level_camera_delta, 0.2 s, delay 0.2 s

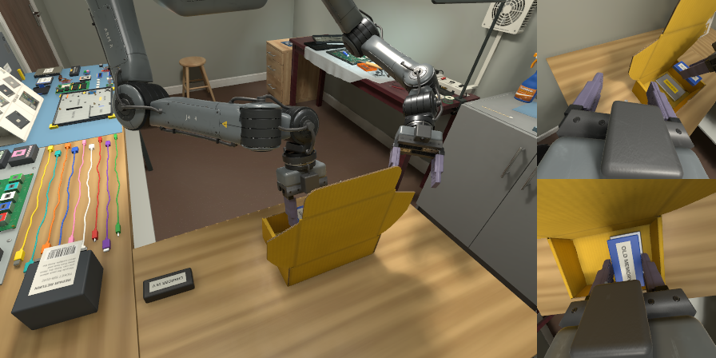R 82 469 430, 13 94 -32, -92 0 -39, 51. L 331 408 500, -29 40 -87, -95 -1 31, 80. Base. Camera 1437, 0 64 77, 100 0 0

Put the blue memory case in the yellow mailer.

R502570500501500500490 L500500500 B500500500
